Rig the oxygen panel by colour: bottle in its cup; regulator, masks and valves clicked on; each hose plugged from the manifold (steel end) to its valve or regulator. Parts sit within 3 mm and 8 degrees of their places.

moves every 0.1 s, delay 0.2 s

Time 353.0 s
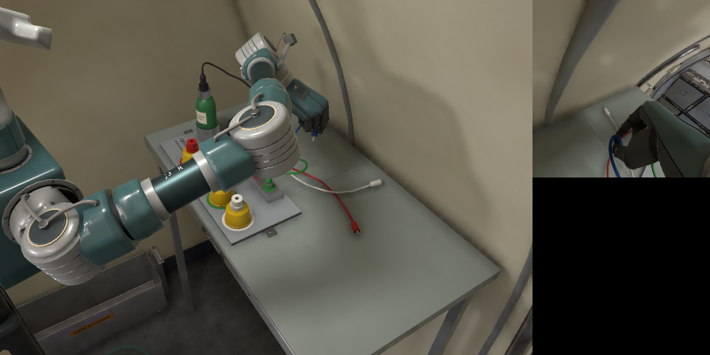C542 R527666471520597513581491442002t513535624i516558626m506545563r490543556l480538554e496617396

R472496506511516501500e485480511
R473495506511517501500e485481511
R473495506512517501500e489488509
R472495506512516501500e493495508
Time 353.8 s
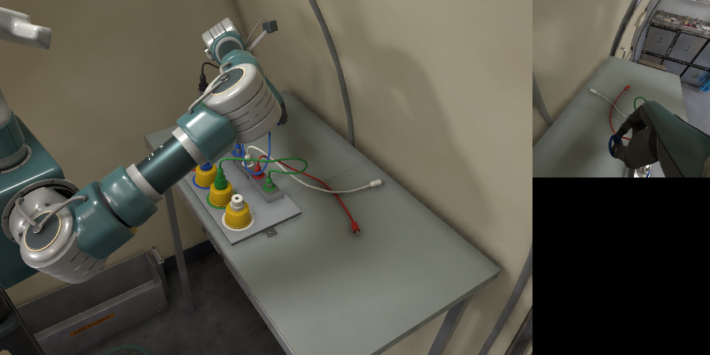C542 R506662477530589533546517413002t513535624i516558626m506545563r490543556l480538554e488605404

R469498497511515501500
R466498491510513501500
R459500483506508501500
R452501476
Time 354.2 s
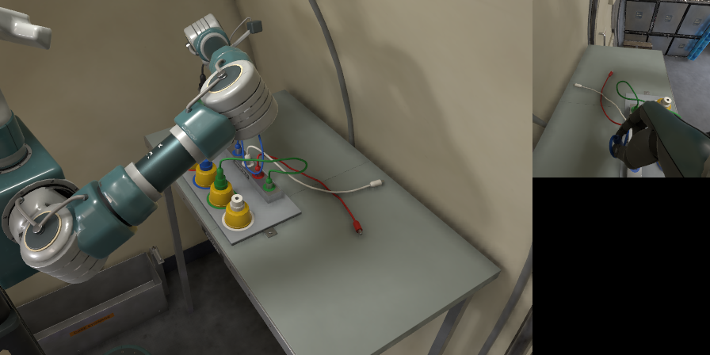C542 R495662478537584540526531409002t513535624i516558626m506545563r490543556l480538554e486604405

R448502472500501500500e494488497
R448504471500500500500e487479498
R454512474e487483501
R461520480l499499501e492494506
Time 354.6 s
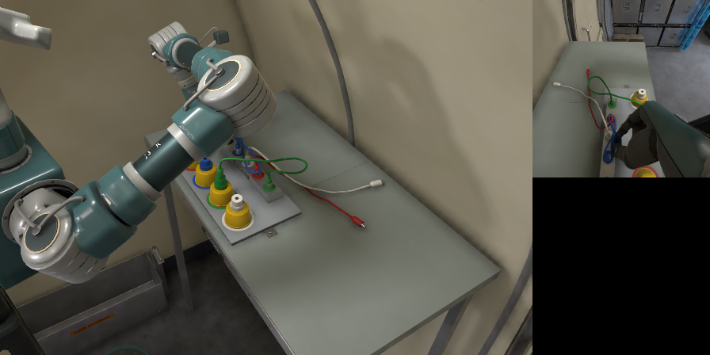C542 R476662468539582541521535409001t515536624i516558626m506545563r490543556l480538554e486601403

R475525489
R488525496
R496516499
R498506499
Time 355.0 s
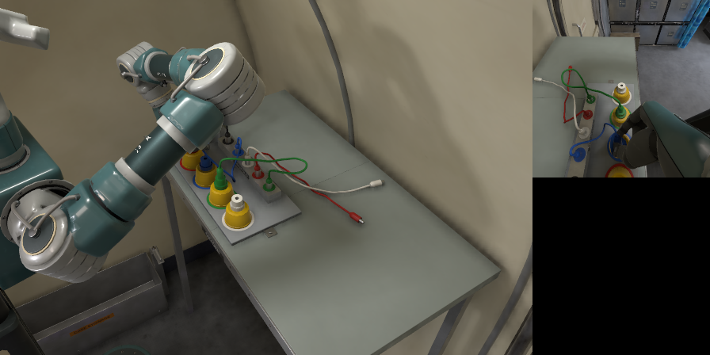C542 R463670462539582541522535409001t515536624i516559626m506545563r490543556l478538554e482597405

hold
hold
hold
hold
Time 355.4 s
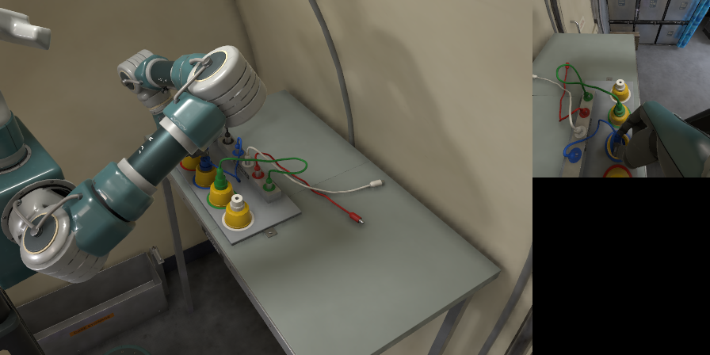C542 R463673462539583541521535409001t515536624i516559626m506545563r490543556l478537554e482599407

R500501501
R501503500499500500500
R501505500
R499506500
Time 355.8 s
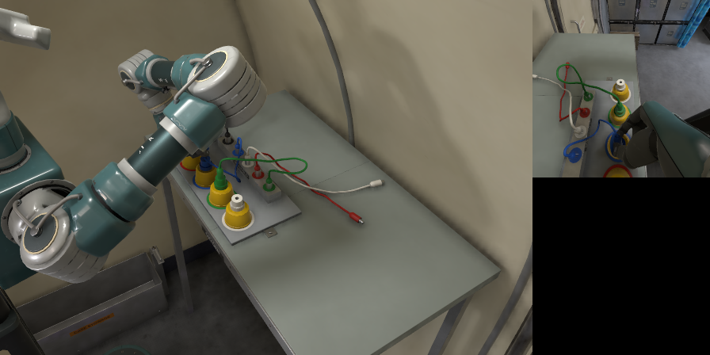C542 R463673462539583541521535409002t515536624i516559626m506545563r490543556l478537554e482599407

hold
R498502500
hold
hold
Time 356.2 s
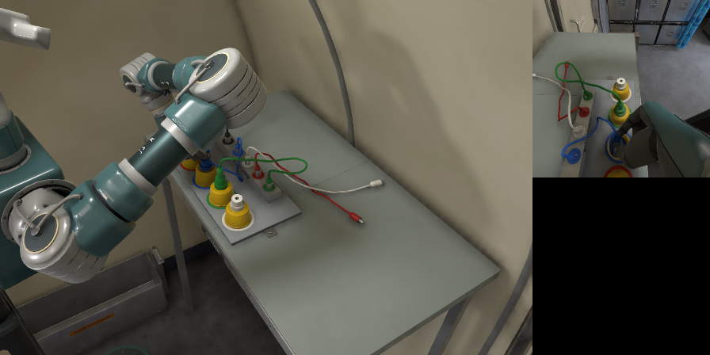C542 R463675462539583540521534408002t515536624i516559626m506545563r490543556l478537554e482600407

hold
hold
R499501500
hold
hold
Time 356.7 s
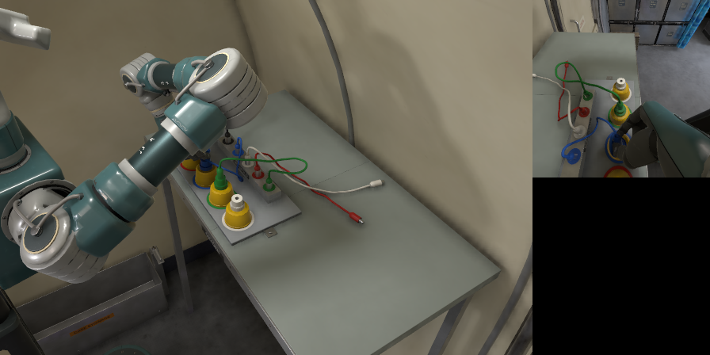C542 R463675462539583540521534408002t515536624i516559626m506545563r490543556l478537554e482601407

hold
R500500499
hold
R501499498
hold
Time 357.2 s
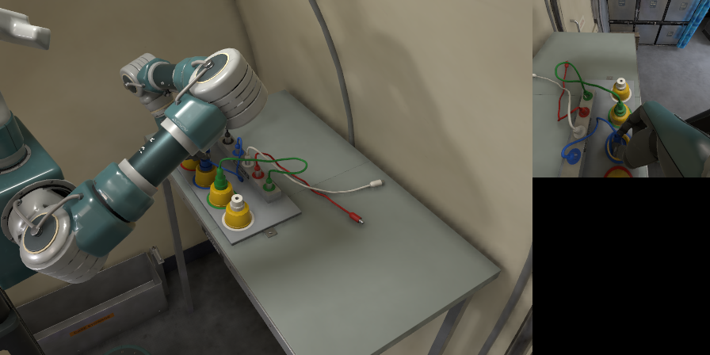C542 R463675462538583540521534408002t515536624i516559626m506545563r490543556l478537554e482601407

R500500499
hold
R499500500
hold
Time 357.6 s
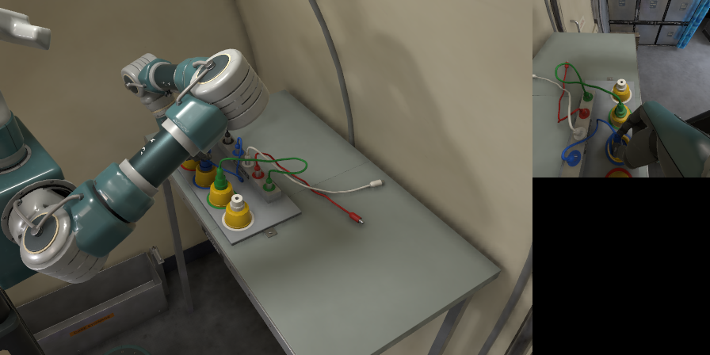C542 R464675461538583540521534408002t515536624i516559626m506545563r490543556l478537554e483601406

hold
hold
R497499501496500494500
R495500503492500489500
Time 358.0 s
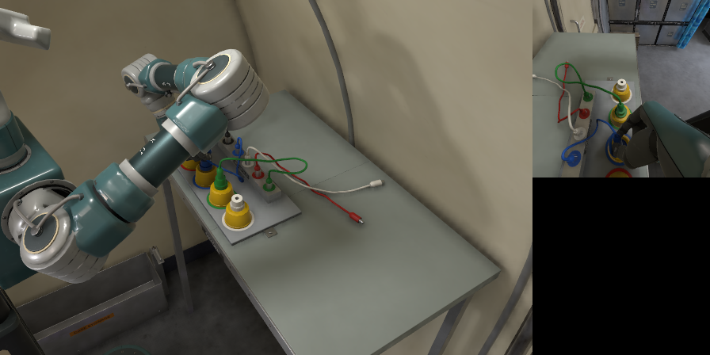C542 R464675461538583540521534408002t515536624i516559626m506545563r490543556l478537554e483601406

R492500505490500486500
R493500504490500486500e479507527
R494500503491500486500e484515526
R494501503491500486500e486520526
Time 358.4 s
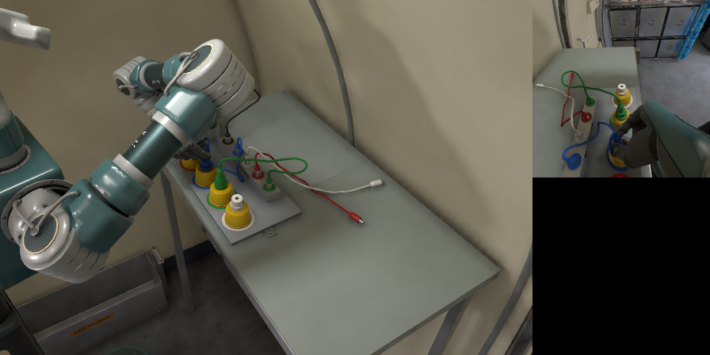C542 R463675462550581531525521406002t515536624i516559626m506545563r490543556l478537554e477600414

R494502504491500485500
R494502504491500486500e474505522
R495502502494500491500e480500514
Re491499505
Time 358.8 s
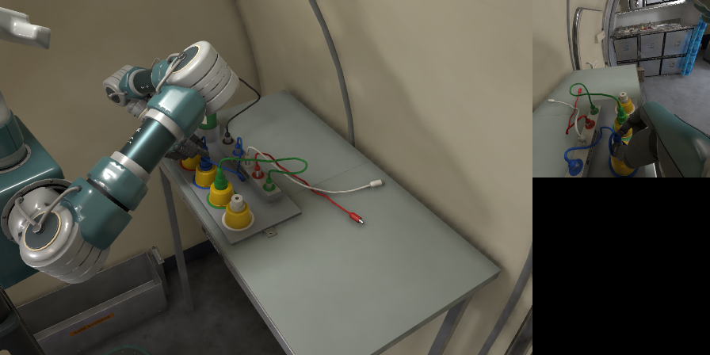C542 R462675463565573521528502404002t515536624i516559626m506545563r490543556l478537554e470606424

hold
hold
hold
hold
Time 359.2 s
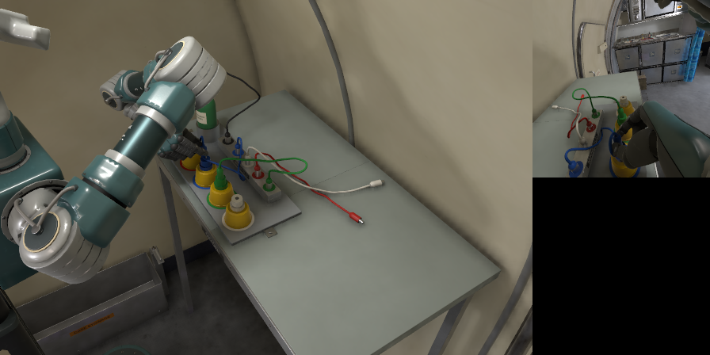C542 R461675463569570518528497404002t515536624i516559626m506545563r490543556l478537554e465605427

R499502500
R499504500
R498506500
R498508501
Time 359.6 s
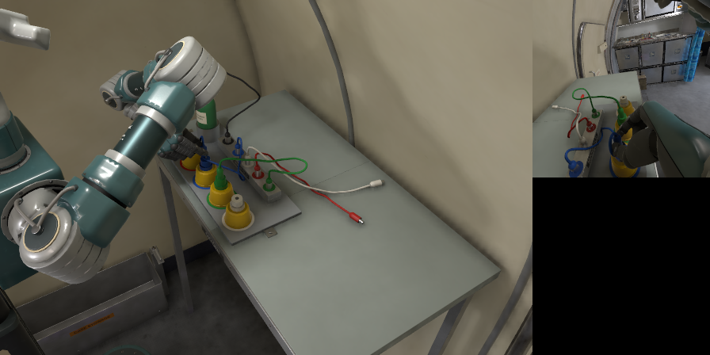C542 R461675463569570518528497404002t516536624i516559626m506545563r490543556l478537554e465605427

R498508501
R500507500
R501505499
hold
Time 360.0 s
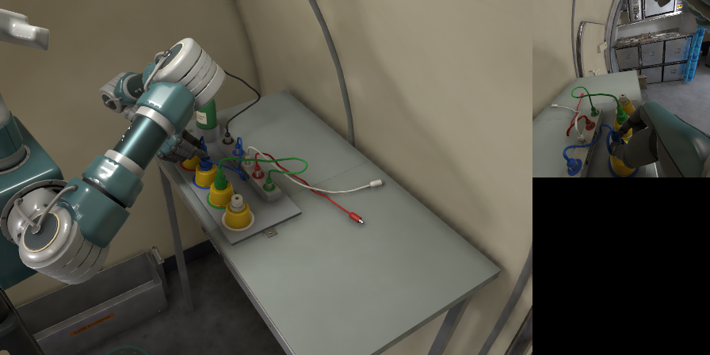C542 R461677463569570518528497404001t519536624i516559626m506545563r490543556l478537554e464607428

hold
R500500499
R500497499
R500495500
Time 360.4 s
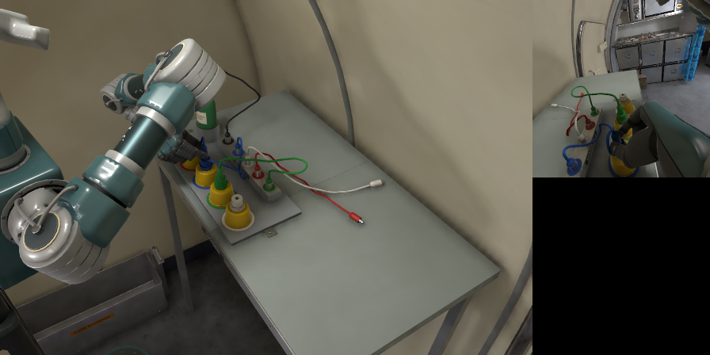C542 R461677463569570518528497404001t519536624i516559626m506545563r490543556l478537554e465607428

R500494500
R499496499500500500500
hold
hold
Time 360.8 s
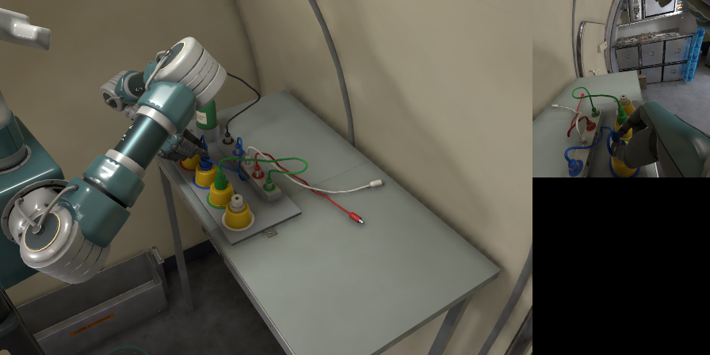C542 R461676463569570518528497404002t516536624i516559626m506545563r490543556l478537554e465606427

hold
hold
hold
hold
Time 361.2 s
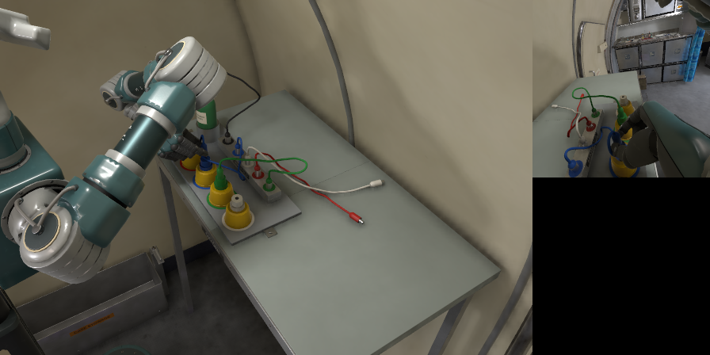C542 R461676463569570518528497404002t516536624i516559626m506545563r490543556l478537554e465606427

R499499500
R499498500
hold
hold
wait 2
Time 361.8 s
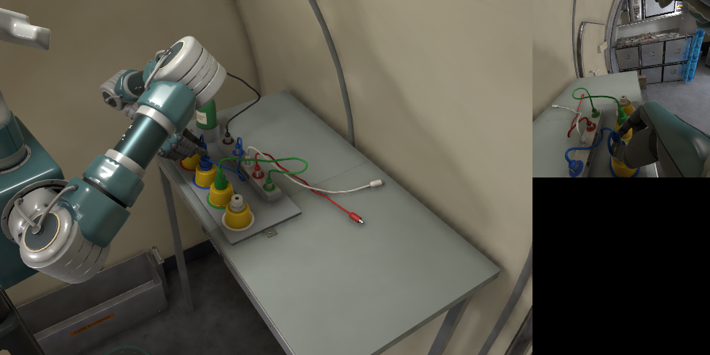C542 R461675463569570518528497404002t516536624i516559626m506545563r490543556l478537554e465605427

hold
R500500499
hold
hold
R499499499
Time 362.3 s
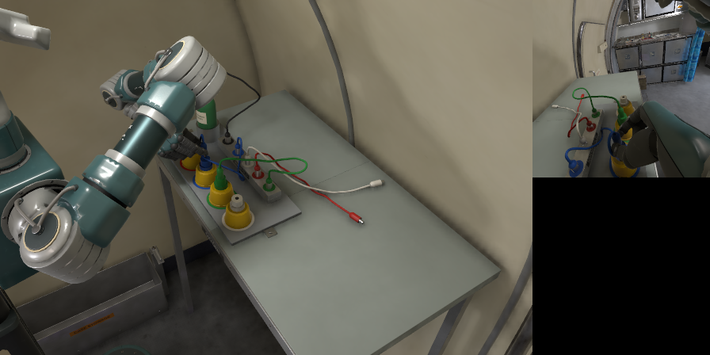C542 R461675463569570518528497404002t515535624i516559626m506545563r490543556l478537554e465605427

hold
hold
hold
hold
hold
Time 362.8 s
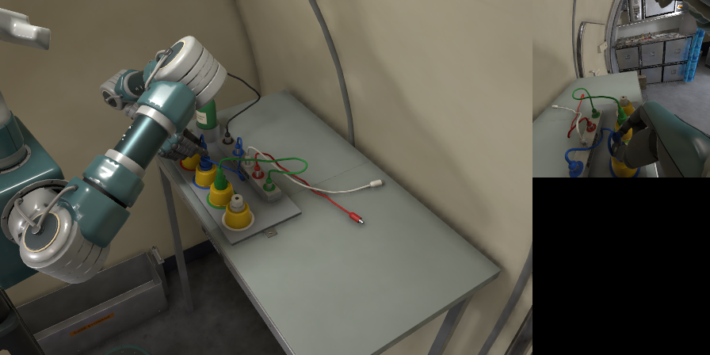C542 R461675463569570518528497404002t515535624i516559626m506545563r490543556l478537554e465605427

hold
R499499499
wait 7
R500495499502500503500
R501491498505500506500e515497488
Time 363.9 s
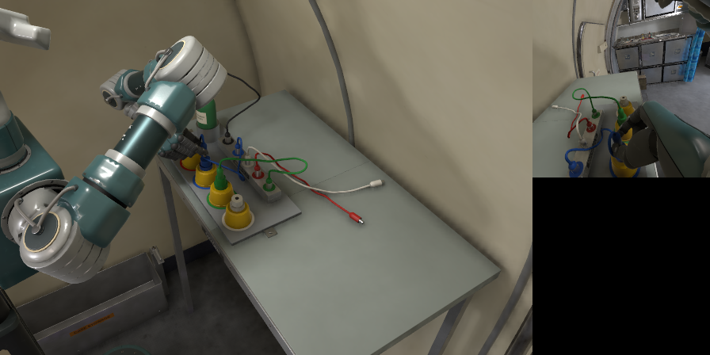C542 R461675463569570518528497404002t515535624i516559626m506545563r490543556l478537554e465605427

R503492497508500511500e528503481
R504496496510500514500e532505477
R505499496511500516500e526494473
R503499496512500517500e518483471
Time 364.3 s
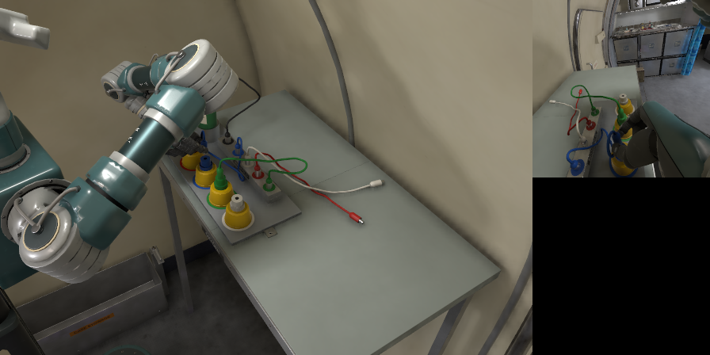C542 R462673463561576524528508404002t515535624i516559626m506545563r490543556l478537554e470605423

R502499497511500516500e518486470
R502499497510500514500
R501500498506500509500
R500500500503500504500
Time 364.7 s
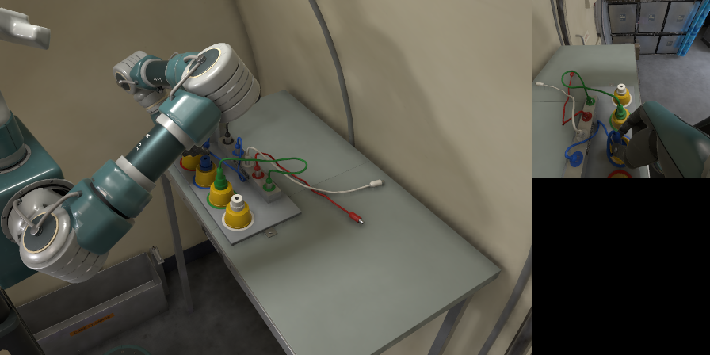C542 R463673462544582537523529407002t515535624i516559626m506545563r490543556l478537554e479601411

R498500501
hold
hold
hold
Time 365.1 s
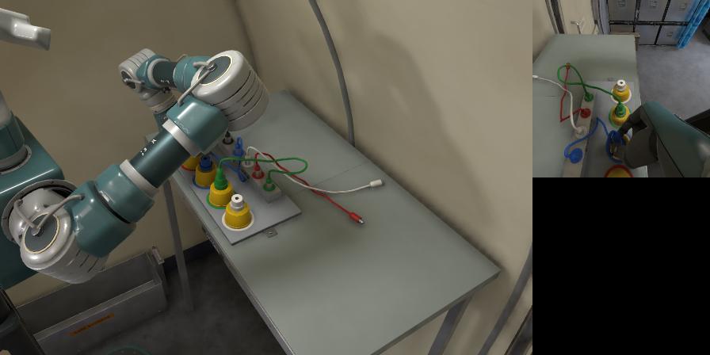C542 R463673462539583540521534409002t515535624i516559626m506545563r490543556l478537554e483601407

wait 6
R497504500499500499500
R497507500
R497509500
R498507500500500499500
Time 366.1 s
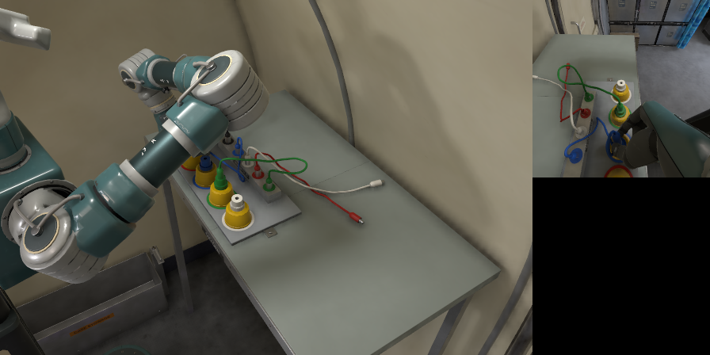C542 R463673462539583540522534408002t515535624i516559626m506545563r490543556l478537554e483601407

hold
hold
hold
hold
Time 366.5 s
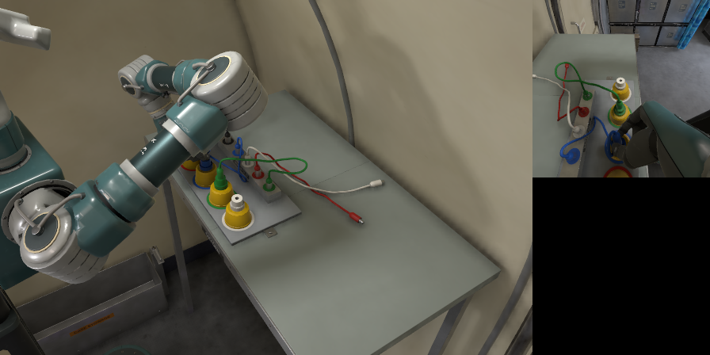C542 R463676462540583539522533408002t515535624i516559626m506545563r490543556l478537554e482603409

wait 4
R499501500
R499501500501500500500
hold
hold
hold
